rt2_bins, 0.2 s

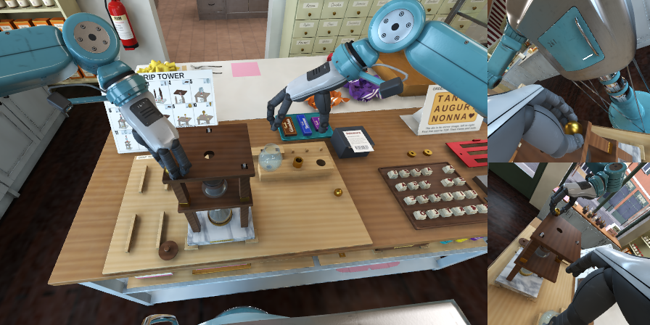R 466 -159 1122, 0 0 -100, 26 97 0, 90, tips 15 -7 124, 23 96 127, 7 100 125. L 390 111 1105, -2 -3 -100, 69 73 -3, 19, tips 16 -31 124, 24 -64 125, 6 -65 125. Base. Camera 119 -7 1438, 63 -6 -78, -10 -100 0

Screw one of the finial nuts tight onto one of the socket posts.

0 128 128 128 128 128 128 15 128 128 128 128 128 128 128 128 128 128 127 128 129 128 43 243 127 128 128 128 128 128 128 128 128 128 128 128
